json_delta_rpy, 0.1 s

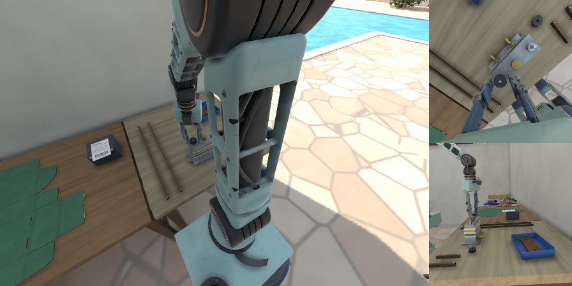R 388 -49 146, 0 0 -100, -54 -84 0, 43. Camera -15 94 625, 54 -34 -77, -54 -84 0

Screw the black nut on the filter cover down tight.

{"arm": {"rotation": {"roll": 0.2, "pitch": -0.2, "yaw": 12.7}}}
